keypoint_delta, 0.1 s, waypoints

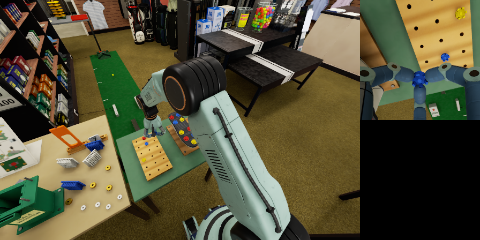R -142 635 445, 0 100 -1, -95 0 31, 18, tips 0 -18 131, 15 8 132, -14 8 131. Base. Camera 773, 0 76 66, 100 0 0

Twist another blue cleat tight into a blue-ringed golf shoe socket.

R594469563488500510513500490t500507496i490495494m509495494 B500500500
